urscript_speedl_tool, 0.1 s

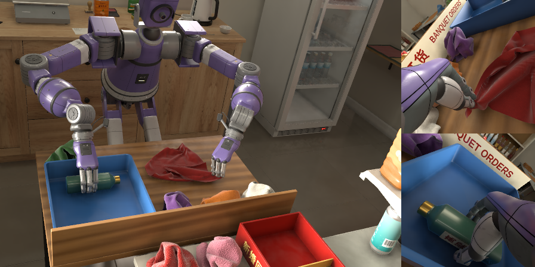R -226 892 1074, 0 100 0, 38 0 -93, 66, tips 15 6 124, 21 87 126, 4 87 125, -12 88 122. L 196 879 1194, 0 100 0, 46 0 89, 0, tips 13 -41 125, 21 -51 126, 3 -48 126, -12 -47 121. Base. Camera 927, 8 52 85, 99 -16 0

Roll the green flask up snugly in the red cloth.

speedl(in_tool([0.001, -0.001, -0.139, 0.00, 0.00, 0.00]), a=5) # right
rq_move(78) # right
set_thumb([0.000, 0.000, 0.000]) # right
set_index([0.000, 0.000, 0.000]) # right
set_middle([0.000, 0.000, 0.000]) # right
set_ring([0.000, 0.000, 0.000]) # right
speedl(in_tool([0.035, -0.008, -0.130, 0.00, 0.00, 0.00]), a=5) # left
rq_move(255) # left
set_thumb([0.000, 0.000, 0.000]) # left
set_index([0.000, 0.000, 0.000]) # left
set_middle([0.000, 0.000, 0.000]) # left
set_ring([0.000, 0.000, 0.000]) # left
set_base([0.000, 0.000, 0.00])
